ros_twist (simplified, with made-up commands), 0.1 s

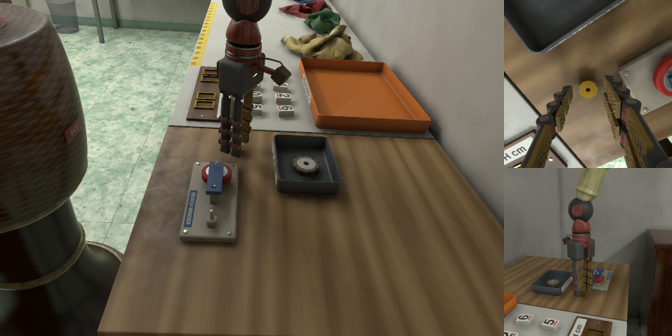R 524 52 795, -1 0 -100, -42 -91 1, 45. Camera 561 -575 1204, 0 79 -61, 100 5 6

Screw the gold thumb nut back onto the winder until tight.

twist: {linear: {x: -0.001, y: -0.001, z: -0.031}, angular: {x: 0.00, y: 0.00, z: 0.00}}
gripper: {position: 0.040}
